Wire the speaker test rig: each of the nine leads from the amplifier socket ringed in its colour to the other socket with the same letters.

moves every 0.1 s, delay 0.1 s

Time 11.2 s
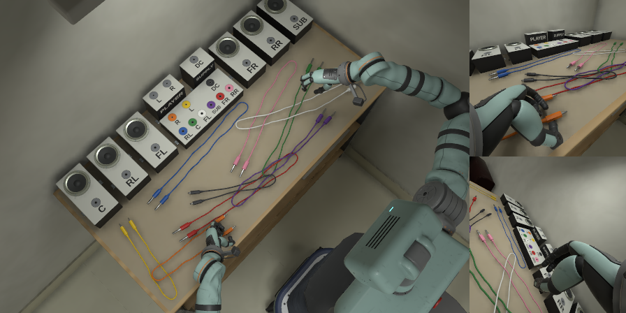C571 R556801410475597505406475522022t513522605i518557605m504557605e657786386 L494854314555578530560488421017t513482591i514443592m505464562e487821208

L501501500501500501500t501496500
L501500500501500501500t500499499i500503499
L501500499502500501500t500499500i500501500
L501501499502500501500t500499499i500503499
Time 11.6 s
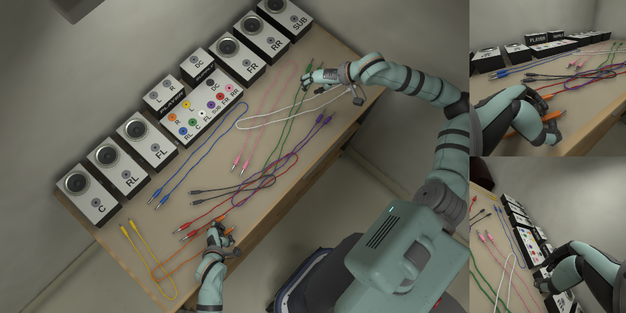C571 R556801410475597505406475522022t513522605i518557605m504557605e657786386 L494855314553579531560490421013t514479591i514444591m505464562e488823208

L502505500504500503500t500499500i500499500
L504509500506500504500
L503508500505500503500
L502505500503500502500
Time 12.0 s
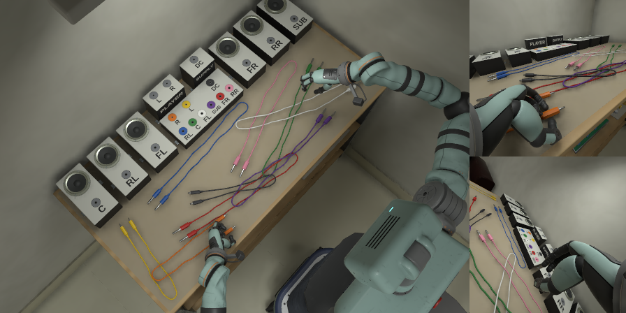C571 R556801410475597505406475522022t513522605i518557605m504557605e657786386 L495858314550579536560498420012t514478590i514444591m505464562e491826206

L501504500
L501503499t500501500
Lm500500502
Lt500501501m500499503
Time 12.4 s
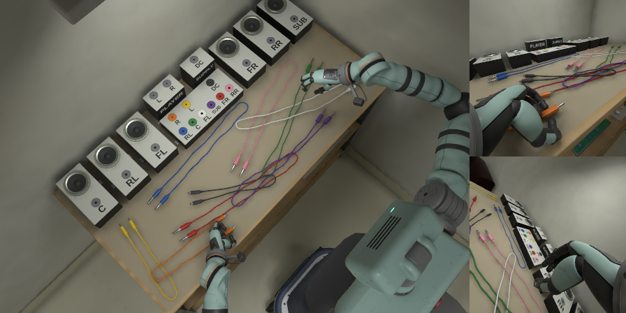C571 R556801410475597505406475522022t513522605i518557605m504557605e657786386 L495858314549579537560500420012t514477590i515443591m505464561e492827205

hold
Lt500498501i500503501
L501501499t500496501i500504501m500500502
L501499499500500500500t500496500i500505500
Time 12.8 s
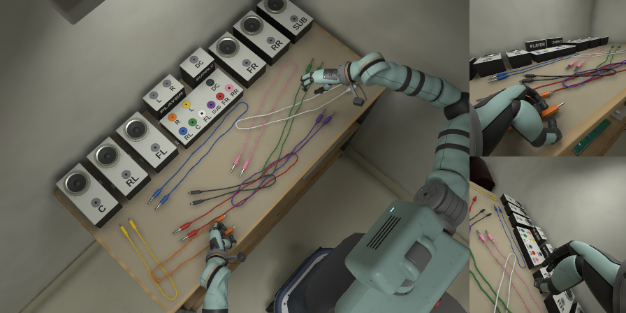C571 R556801410475597505406475522022t513522605i518557605m504557605e657786386 L495858314549579537560500420011t515477590i515444591m505463561e492827205

L501497499t500496500i501505500
L501496498i501505500
Li500501500
Lt500498500i500499500
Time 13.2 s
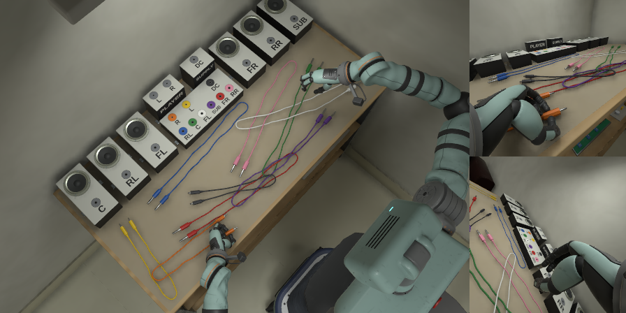C571 R556801410475597505406475522022t513522605i518557605m504557605e657786386 L495857314549579537560500420004t515473591i515450592m505464562e492827205

Lt500498500
Lt500497500
Lt500496500
Lt500496500
